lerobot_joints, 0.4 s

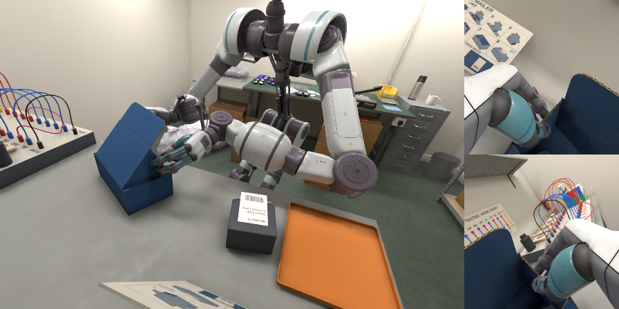R joints 42 35 -47 126 -35 -80 137, 695 -125 137, 86 34 -39, 43 -89 16, 1, tips 22 44 153, 29 67 156, 6 64 153. L joints 56 41 -64 125 -30 -88 148, 695 110 138, 85 -35 -39, -44 -88 -16, 2, tips 22 -45 153, 31 -70 155, 6 -66 153. Torso joints 472. Base. Camera 918 604 491, -62 -59 -51, -72 69 9
{"right_j1.pos": 42.0, "right_j2.pos": 34.6, "right_j3.pos": -46.9, "right_j4.pos": 125.6, "right_j5.pos": -34.8, "right_j6.pos": -79.8, "right_j7.pos": 137.3, "right_grip.pos": 1, "right_thumb_x.pos": 21.9, "right_thumb_y.pos": 43.9, "right_thumb_z.pos": 153.5, "right_index_x.pos": 29.4, "right_index_y.pos": 67.3, "right_index_z.pos": 155.7, "right_middle_x.pos": 6.4, "right_middle_y.pos": 64.2, "right_middle_z.pos": 153.0, "left_j1.pos": 56.4, "left_j2.pos": 40.7, "left_j3.pos": -64.0, "left_j4.pos": 125.4, "left_j5.pos": -29.8, "left_j6.pos": -88.1, "left_j7.pos": 148.2, "left_grip.pos": 2, "left_thumb_x.pos": 22.2, "left_thumb_y.pos": -44.9, "left_thumb_z.pos": 153.2, "left_index_x.pos": 30.7, "left_index_y.pos": -69.5, "left_index_z.pos": 155.4, "left_middle_x.pos": 5.9, "left_middle_y.pos": -66.0, "left_middle_z.pos": 152.9, "t1.pos": 471.6, "forward.pos": 0.0, "left.pos": 0.0, "turn_left.pos": 0.0}

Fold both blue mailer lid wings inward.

{"right_j1.pos": 39.7, "right_j2.pos": 34.9, "right_j3.pos": -48.6, "right_j4.pos": 123.1, "right_j5.pos": -41.7, "right_j6.pos": -76.1, "right_j7.pos": 142.3, "right_grip.pos": 0, "right_thumb_x.pos": 21.1, "right_thumb_y.pos": 54.2, "right_thumb_z.pos": 150.4, "right_index_x.pos": 29.1, "right_index_y.pos": 56.8, "right_index_z.pos": 152.1, "right_middle_x.pos": 6.5, "right_middle_y.pos": 64.1, "right_middle_z.pos": 153.0, "left_j1.pos": 54.2, "left_j2.pos": 40.8, "left_j3.pos": -66.3, "left_j4.pos": 122.9, "left_j5.pos": -37.0, "left_j6.pos": -84.9, "left_j7.pos": 152.7, "left_grip.pos": 0, "left_thumb_x.pos": 21.2, "left_thumb_y.pos": -53.8, "left_thumb_z.pos": 150.3, "left_index_x.pos": 29.8, "left_index_y.pos": -58.9, "left_index_z.pos": 151.9, "left_middle_x.pos": 6.0, "left_middle_y.pos": -66.1, "left_middle_z.pos": 153.1, "t1.pos": 472.1, "forward.pos": 0.1, "left.pos": 0.2, "turn_left.pos": 0.0}
